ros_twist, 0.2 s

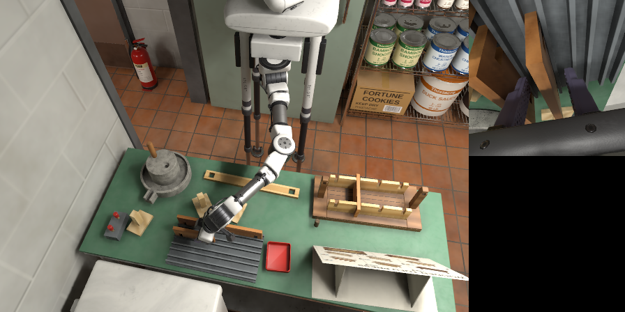R 916 -177 63, 0 -46 -89, 100 -1 1, 43. Base. Camera 1382 144 1321, -55 -17 -82, -22 97 -6

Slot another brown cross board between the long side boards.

twist: {linear: {x: 0.003, y: 0.003, z: -0.001}, angular: {x: 0.00, y: 0.00, z: 0.00}}
gripper: {position: 0.043}
cmd_vel: {linear: {x: 0.000, y: 0.000}, angular: {z: 0.00}}
